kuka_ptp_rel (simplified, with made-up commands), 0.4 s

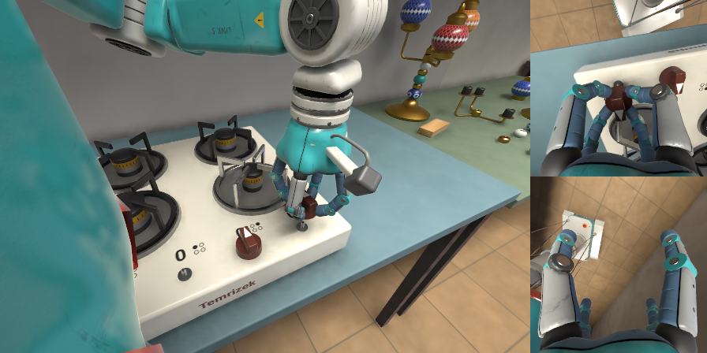R joints 91 103 -77 134 -70 86 -11, 304 -368 347, 1 1 -100, -49 -87 -1, 126, tips 0 -73 123, 72 0 123, 0 72 123, -72 0 123. L joints 43 53 -60 128 -117 93 -80, 315 213 113, -1 -1 -100, -92 -38 1, 27, tips 0 20 121, 20 0 120, 0 -20 121, -20 0 120. Torso joints 532. Base. Head 52 38. Camera 130 68 339, 49 62 -61, 78 -62 0

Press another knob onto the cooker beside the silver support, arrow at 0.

R: PTP_REL {A1 0.02, A2 -0.05, A3 0.01, A4 0.00, A5 0.00, A6 0.02, A7 0.05}
L: PTP_REL {A1 -0.59, A2 -0.30, A3 -0.68, A4 -0.94, A5 -1.10, A6 -0.84, A7 -0.60}
L: GRIP(11.8)
